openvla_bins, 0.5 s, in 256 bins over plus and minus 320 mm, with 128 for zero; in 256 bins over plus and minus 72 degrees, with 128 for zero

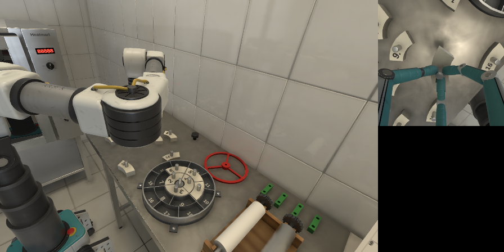R -207 21 777, -7 85 52, -71 32 -63, 9, tips 0 -13 199, 8 4 199, -9 5 199. Base. Camera 543, 7 -86 -51

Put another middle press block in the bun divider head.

151 148 96 134 56 85 0 128 128 128 128 128 128 128 128 128 128 128 128
